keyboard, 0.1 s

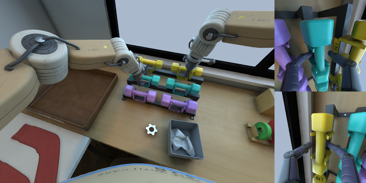R 269 423 480, 16 88 44, -28 47 -84, 42, tips 0 -30 146, 0 29 147. L 44 476 469, 34 83 45, 27 -54 80, 42, tips 0 30 146, 0 -29 146. Base. Head 0 52. Camera 597, 0 79 61, 100 0 0

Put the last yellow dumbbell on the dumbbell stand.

R> a1 s1 L> a1 s1
